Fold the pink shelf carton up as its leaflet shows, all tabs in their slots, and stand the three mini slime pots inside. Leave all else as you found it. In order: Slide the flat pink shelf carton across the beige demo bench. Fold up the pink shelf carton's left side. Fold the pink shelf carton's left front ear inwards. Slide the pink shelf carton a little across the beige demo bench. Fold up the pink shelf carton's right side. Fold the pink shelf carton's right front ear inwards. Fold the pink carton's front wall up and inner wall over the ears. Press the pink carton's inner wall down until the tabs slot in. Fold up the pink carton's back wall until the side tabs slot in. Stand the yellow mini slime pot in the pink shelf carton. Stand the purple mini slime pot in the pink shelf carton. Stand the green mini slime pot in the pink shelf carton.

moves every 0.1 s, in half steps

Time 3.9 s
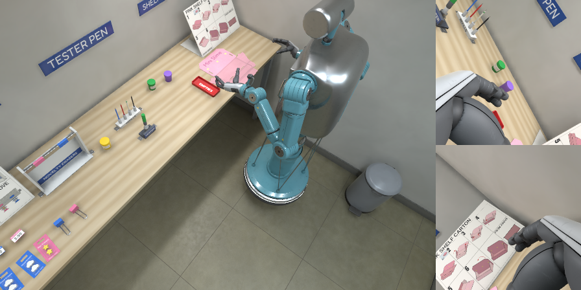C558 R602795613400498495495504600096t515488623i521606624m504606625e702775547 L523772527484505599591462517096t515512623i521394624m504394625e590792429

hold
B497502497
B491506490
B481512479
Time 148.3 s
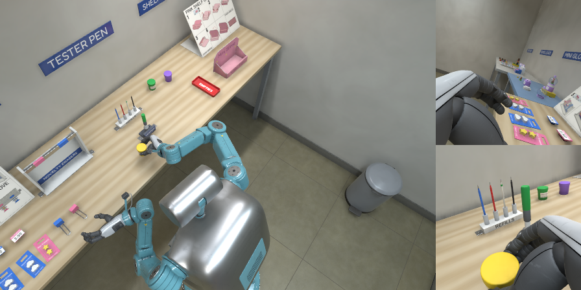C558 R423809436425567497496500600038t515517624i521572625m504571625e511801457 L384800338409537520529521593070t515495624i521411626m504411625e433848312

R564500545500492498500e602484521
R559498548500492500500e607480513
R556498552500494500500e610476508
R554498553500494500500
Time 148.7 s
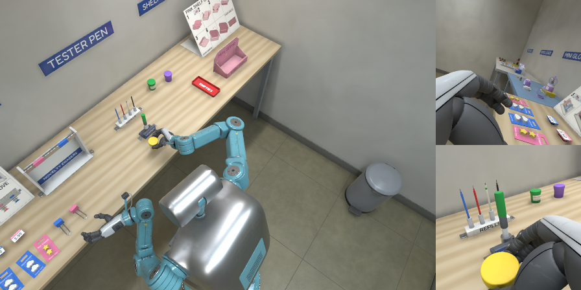C558 R435809446426567493491500600038t515517624i521572625m504571625e533797460 L384800338409537520529521593070t515495624i521411626m504411625e433848312

R552500557500494500500
R549498561500494500500
R547498562500494500500
R545498562500494500500
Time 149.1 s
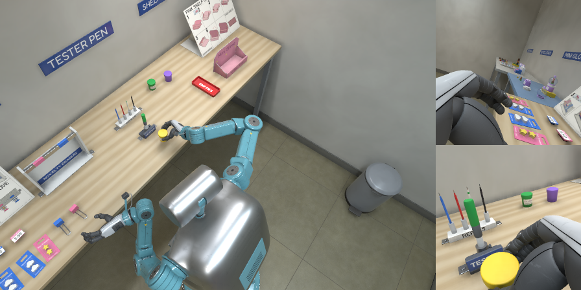C558 R446809458426567490486500599038t515517624i521572625m504571625e554790457 L384800338409537520529521593070t515495624i521411626m504411625e433848312

R544498564500494500500
R544498564500496500500
R540498565500496500500
R538500563500496500500
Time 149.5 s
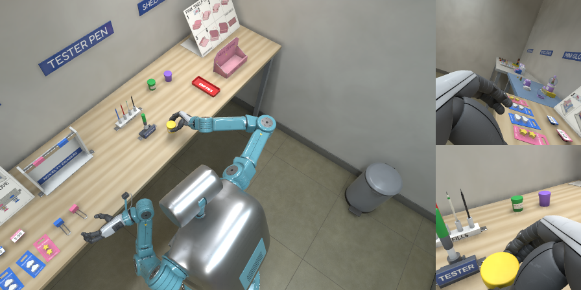C558 R455808471427567487483500598038t515517624i521572625m504571625e567782451 L384800338409537520529521593070t515495624i521411626m504411625e433848312

R534500556500496500500
R525498545
R514498527500498500500
hold
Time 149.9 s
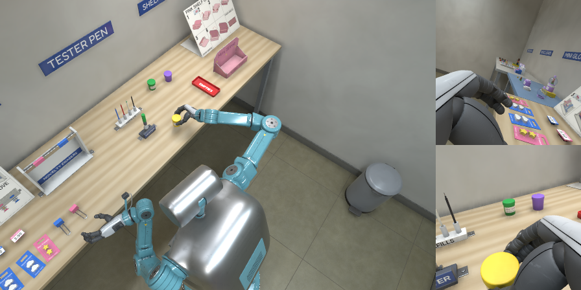C558 R460808481427567485480500598038t515517624i521572625m504571625e572779448 L384800338409537520529521593070t515495624i521411626m504411625e433848312

hold
Rt500514498i500492499
hold
B500497500
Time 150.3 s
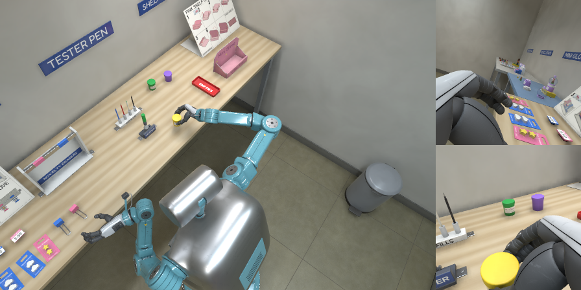C558 R460808481427567485480500598038t514518624i521572625m504571625e572779448 L384800338409537520529521593070t515495624i521411626m504411625e433848312

B501490499
B503480498
B504469496
B505460495
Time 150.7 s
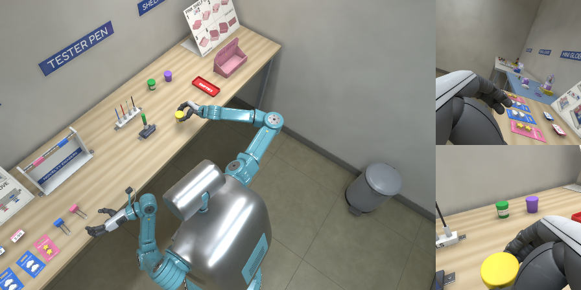C558 R464808488427567486481500598038t514518624i521572626m504571625e576779455 L387800346410537520530521593070t515495624i521411626m504411625e437848320

B506452495
B507445494
B507439494
B508436493
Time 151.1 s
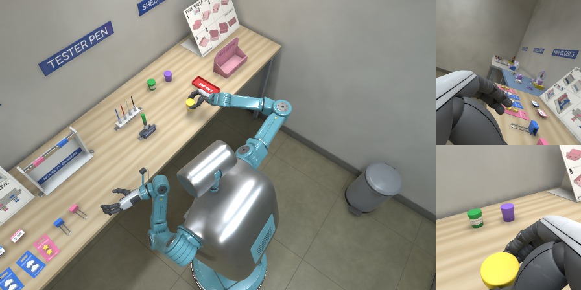C558 R478808511427567487482500598038t514518624i521572626m504571625e589779475 L399800370410537522531521593070t515495624i521411626m504411625e447848343

B508434493
B508434493
B507436493
B507440493
